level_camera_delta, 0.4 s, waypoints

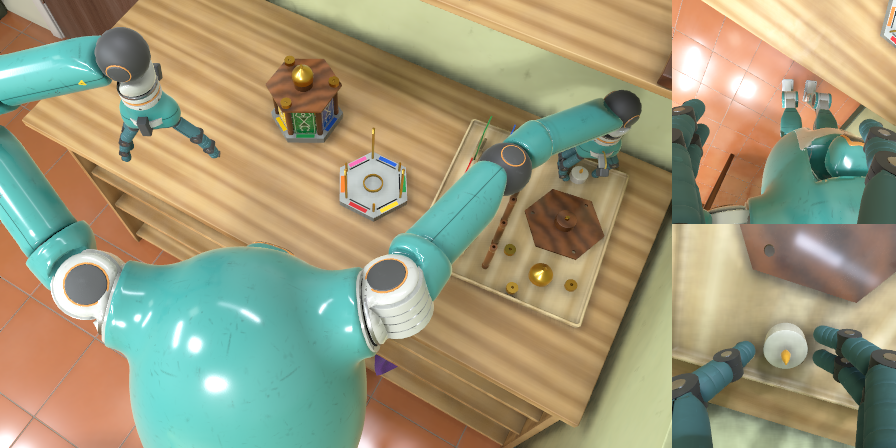R 515 1228 741, -1 100 0, -100 -1 4, 50, tips 0 -34 145, 12 33 147, -12 33 147. L -311 881 589, 0 100 0, 100 0 -5, 126, tips 0 75 145, 12 -74 147, -12 -74 147. Base. Camera 1257, -3 89 45, 100 3 0

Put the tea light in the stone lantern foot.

R502500500499500499490t500505500i500495500m500495500 L499500500500500500500 B500500500
